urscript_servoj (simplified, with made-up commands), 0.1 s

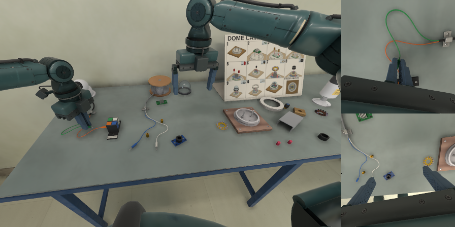R joints 112 39 -97 89 107 -97 50, 491 -192 166, 0 0 -100, 0 -100 0, 110. L joints 107 32 -115 80 107 -78 104, 539 194 40, -1 0 -100, 87 -48 -1, 6. Torso joints 262. Base. Head -14 40. Camera 112 -20 400, 74 -19 -64, -24 -97 0
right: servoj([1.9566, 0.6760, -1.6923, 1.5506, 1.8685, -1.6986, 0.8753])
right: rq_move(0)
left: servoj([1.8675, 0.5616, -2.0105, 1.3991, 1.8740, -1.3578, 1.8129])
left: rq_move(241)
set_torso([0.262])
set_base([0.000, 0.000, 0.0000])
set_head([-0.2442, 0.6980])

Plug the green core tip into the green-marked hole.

right: servoj([1.9544, 0.6768, -1.6933, 1.5529, 1.8670, -1.6957, 0.8762])
left: servoj([1.8687, 0.5008, -2.0351, 1.3440, 1.9005, -1.3366, 2.0563])
left: rq_move(255)
set_torso([0.263])
set_base([0.000, 0.000, -0.0001])
set_head([-0.2412, 0.6955])
